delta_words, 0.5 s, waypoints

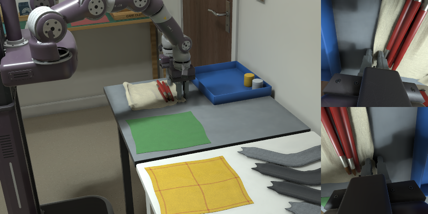R 54 753 1665, -1 100 4, 97 0 26, 17. L 16 748 1801, 1 100 -3, -97 0 -25, 16. Base. Camera 766, -2 43 90, 100 5 0

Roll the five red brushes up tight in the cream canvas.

R right 7 up 1 away 1 open 3 L right 7 up 1 away 2 tipaway 0 open 4 B500500500
